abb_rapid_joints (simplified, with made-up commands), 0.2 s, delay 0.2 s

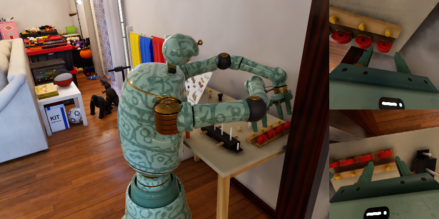R joints 105 -2 -93 77 -141 121 -89, 539 31 90, 15 -21 -97, -81 -58 0, 60. L joints 116 21 -119 57 141 -67 170, 707 154 90, 20 -28 -94, 82 57 0, 60. Torso joints 204. Base. Camera 145 -1036 711, -5 90 -43, 100 3 -6
T_ROB_R: MoveAbsJ [105.4,-2.1,-92.9,76.6,-141.0,120.7,-88.6], v10, fine, tool0;
T_ROB_R: g_MoveTo 60.3;
T_ROB_L: MoveAbsJ [115.9,21.3,-118.9,57.2,141.1,-67.3,169.7], v10, fine, tool0;
T_ROB_L: g_MoveTo 60.2;
Set_torso [204.3];
Set_base [0.0,0.0,0.0];

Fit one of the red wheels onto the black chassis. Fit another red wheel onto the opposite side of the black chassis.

T_ROB_R: MoveAbsJ [104.6,-2.0,-93.4,76.8,-141.6,119.9,-87.8], v20, fine, tool0;
T_ROB_L: MoveAbsJ [115.0,20.9,-118.8,56.7,140.6,-66.7,169.4], v20, fine, tool0;
